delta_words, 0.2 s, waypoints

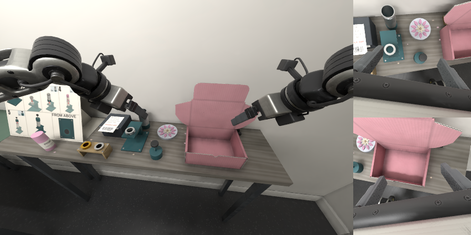R 234 230 282, -13 85 52, 97 0 25, 110. L -157 229 322, 23 84 48, 90 0 -44, 110. Base. Head 6 39. Camera 474, 0 63 78, 100 0 0

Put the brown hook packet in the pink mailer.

R down 1 away 2 tipaway 0 L down 1 away 2 tipaway 0 B529500500
